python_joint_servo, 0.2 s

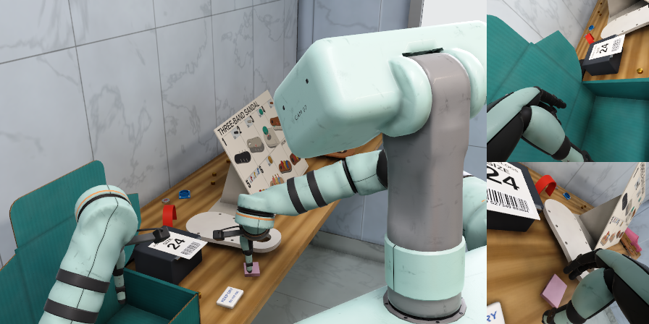R joints 94 38 -98 76 -144 76 -103, 643 -140 50, 0 0 -100, 90 -43 0, 57, tips 13 4 105, 20 74 106, 6 74 106. L joints 50 30 -13 116 84 -145 93, 531 182 182, 0 0 -100, -100 0 0, 61, tips 13 11 103, 13 -89 104, 5 -37 63. Torso joints 219. Base. Camera -182 299 695, 81 -43 -40, -47 -88 -2
right.servo_j([1.645, 0.668, -1.716, 1.324, -2.514, 1.333, -1.803])
right.gripper.move(0.057)
right.move_thumb(0.013, 0.004, 0.105)
right.move_index(0.020, 0.074, 0.106)
right.move_middle(0.006, 0.074, 0.106)
left.servo_j([0.877, 0.521, -0.218, 2.021, 1.463, -2.522, 1.625])
left.gripper.move(0.061)
left.move_thumb(0.013, 0.011, 0.103)
left.move_index(0.013, -0.089, 0.104)
left.move_middle(0.005, -0.037, 0.063)
torso.move(0.219)
base.move(0.000, 0.000, 0.000)

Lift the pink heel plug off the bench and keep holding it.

right.servo_j([1.646, 0.680, -1.713, 1.314, -2.502, 1.322, -1.821])
right.move_index(0.020, 0.075, 0.106)
right.move_middle(0.006, 0.074, 0.105)
left.gripper.move(0.060)
left.move_thumb(0.013, 0.010, 0.103)
